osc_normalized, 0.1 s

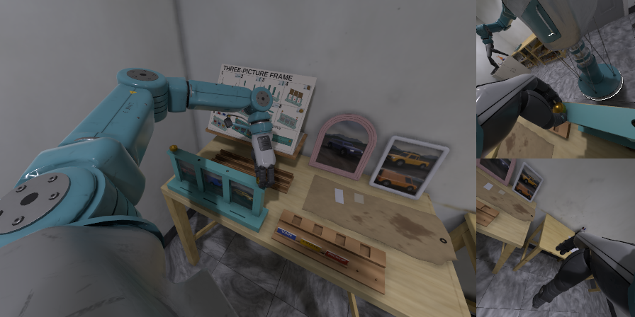R 396 -334 283, 0 0 -100, 100 0 0, 96, tips 15 -12 123, 21 106 124, 4 106 125. L 427 335 194, 1 0 -100, 41 91 0, 20, tips 15 -29 124, 22 -65 125, 4 -64 125. Base. Head 51 39. Camera 119 66 605, 49 60 -63, 77 -64 0

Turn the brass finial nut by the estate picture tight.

[0.000, 0.000, 0.000, 0.000, 0.000, 0.000, -1.00, 0.000, 0.000, 0.000, 0.000, 0.000, 0.000, 0.000, 0.000, 0.000, 0.000, 0.000, 0.000, 0.001, 0.001, -0.066, 0.88, 0.000, 0.000, 0.000, 0.000, 0.000, 0.000, 0.000, 0.000, 0.000, 0.000, 0.000, 0.000, 0.000, 0.000]
